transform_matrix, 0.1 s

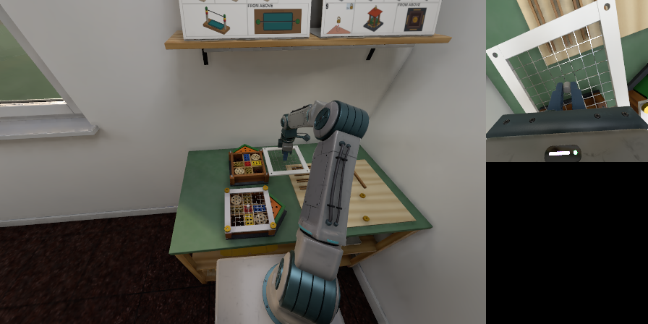R 644 -132 131, -1 -7 -100, -97 24 -1, 13. Base. Camera 4 144 772, 69 -5 -72, -7 -100 0
matrix: -0.242 -0.970 -0.009 0.644 -0.968 0.242 -0.066 -0.132 0.066 -0.007 -0.998 0.131; gripper: 0.013
base: 0.000 0.000 0.000

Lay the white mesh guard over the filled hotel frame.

matrix: -0.240 -0.971 -0.009 0.653 -0.969 0.240 -0.064 -0.068 0.064 -0.007 -0.998 0.137; gripper: 0.007
